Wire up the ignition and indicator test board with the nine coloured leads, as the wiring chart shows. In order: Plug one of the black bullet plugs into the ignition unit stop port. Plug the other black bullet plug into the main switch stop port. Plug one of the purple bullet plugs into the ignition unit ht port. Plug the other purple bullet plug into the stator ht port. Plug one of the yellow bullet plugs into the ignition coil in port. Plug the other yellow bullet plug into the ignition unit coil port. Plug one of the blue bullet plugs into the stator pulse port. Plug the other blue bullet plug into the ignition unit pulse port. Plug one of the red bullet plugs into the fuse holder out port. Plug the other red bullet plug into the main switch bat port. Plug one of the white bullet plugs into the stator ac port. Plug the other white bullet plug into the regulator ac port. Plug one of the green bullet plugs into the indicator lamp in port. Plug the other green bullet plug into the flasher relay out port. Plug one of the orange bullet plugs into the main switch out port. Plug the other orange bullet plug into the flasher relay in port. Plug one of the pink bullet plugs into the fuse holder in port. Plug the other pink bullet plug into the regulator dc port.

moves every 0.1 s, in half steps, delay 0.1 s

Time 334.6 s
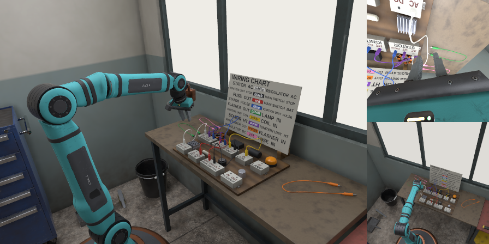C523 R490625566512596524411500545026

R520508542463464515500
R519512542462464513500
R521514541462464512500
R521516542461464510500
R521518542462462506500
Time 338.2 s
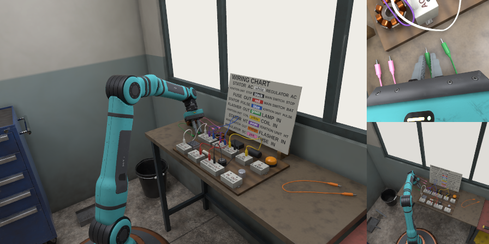C523 R504659593519582445406500466010

R498496499
R498486499
R497474501
R496454505
R495444509
R495450507
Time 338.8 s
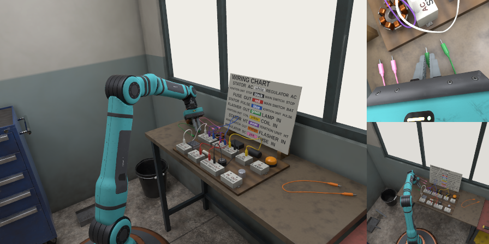C523 R504655594519582446406500466010

hold
hold
hold
hold
hold
R496462494508504503500
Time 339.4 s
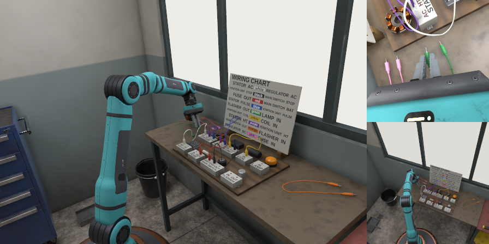C523 R503650594519582445406500466010

R491424488517508506500
R488384481527514507500
R484360478533518509500
R483350475535520509500
R484344476535520508500
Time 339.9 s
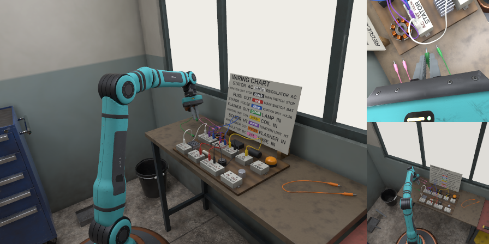C523 R502635592513589455404500473010

R484342475535520507500
R483340475535520506500
R483340476537520508500
R484340475537520507500
R486338475538520506500
